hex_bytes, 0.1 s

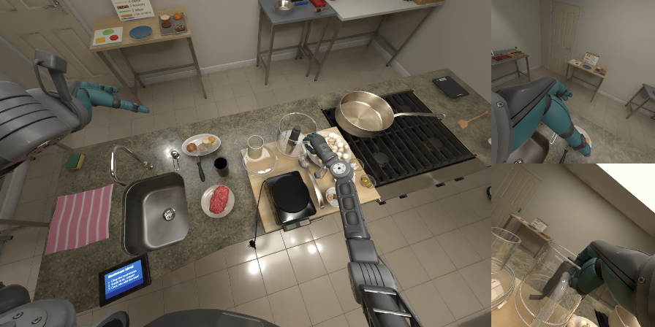R 294 688 419, -18 82 55, -27 -58 77, 2, tips 14 42 121, 20 60 124, 4 58 125, -13 66 121. L -287 298 305, 41 72 56, 84 -5 -54, 96, tips 15 12 123, 21 -106 124, 4 -106 125, -13 -107 122. Base. Camera 1850, 0 91 42, 100 0 0

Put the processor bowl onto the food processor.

8517C66E08008227C6FFF800800800800800800800800800800800800800800800800800800000800800800800800800800800800800800800800800800
